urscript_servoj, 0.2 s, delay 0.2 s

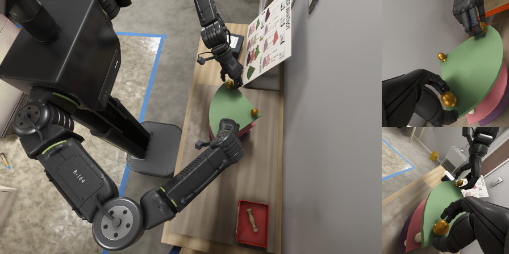R joints 89 41 -103 93 115 -49 -49, 513 -89 265, 1 -2 -100, 3 100 -2, 37, tips 12 15 105, 20 64 105, 5 65 105, -8 34 53, -18 33 47. L joints 97 48 -113 114 59 -44 50, 511 125 264, -3 1 -100, -86 51 3, 38, tips 13 -15 104, 20 -66 105, 6 -65 105, -8 -34 54, -18 -33 49. Torso joints 924. Base. Camera 491 -308 941, -14 32 -94, 98 17 -8
servoj([1.5503, 0.7098, -1.7904, 1.6149, 2.0072, -0.8613, -0.8524]) # right
rq_move(139) # right
set_thumb([0.012, 0.015, 0.105]) # right
set_index([0.020, 0.064, 0.105]) # right
set_middle([0.005, 0.065, 0.105]) # right
set_ring([-0.008, 0.034, 0.053]) # right
set_little([-0.018, 0.033, 0.047]) # right
servoj([1.6860, 0.8440, -1.9775, 1.9858, 1.0271, -0.7741, 0.8687]) # left
rq_move(136) # left
set_thumb([0.013, -0.015, 0.104]) # left
set_index([0.020, -0.066, 0.105]) # left
set_middle([0.006, -0.065, 0.105]) # left
set_ring([-0.008, -0.034, 0.054]) # left
set_little([-0.018, -0.033, 0.049]) # left
set_torso([0.924])
set_base([0.000, 0.000, 0.0000])

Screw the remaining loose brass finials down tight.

servoj([1.4643, 0.5731, -1.6569, 1.3611, 2.1596, -1.2567, -1.4451]) # right
rq_move(182) # right
set_thumb([0.013, 0.021, 0.105]) # right
set_index([0.020, 0.057, 0.105]) # right
set_middle([0.005, 0.057, 0.105]) # right
set_ring([-0.008, 0.034, 0.055]) # right
set_little([-0.017, 0.033, 0.050]) # right
servoj([1.6030, 0.7549, -1.8794, 2.0524, 0.7783, -1.2023, 1.5279]) # left
rq_move(176) # left
set_thumb([0.013, -0.021, 0.105]) # left
set_index([0.020, -0.060, 0.105]) # left
set_middle([0.006, -0.060, 0.105]) # left
set_ring([-0.008, -0.034, 0.055]) # left
set_little([-0.017, -0.033, 0.050]) # left
set_base([0.000, 0.000, 0.0001])
